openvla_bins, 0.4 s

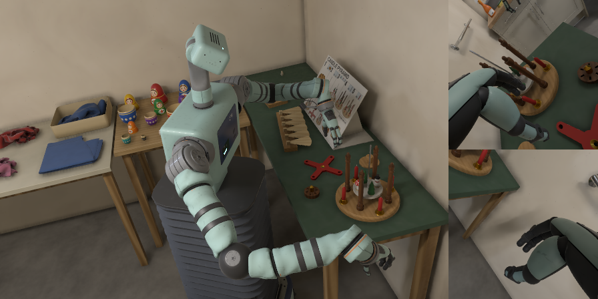R 417 327 1096, 15 81 57, 89 -36 27, 35, tips 12 15 104, 18 63 106, 4 63 105. L 416 -40 1551, 18 80 57, -31 -51 81, 68, tips 13 1 105, 18 -80 105, 3 -80 105. Base. Camera 1897, -16 -81 -57

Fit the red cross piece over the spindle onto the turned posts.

128 128 128 128 128 128 111 128 128 128 128 128 128 128 128 128 123 165 191 132 156 154 214 128 128 128 128 128 128 128 128 128 128 128 128
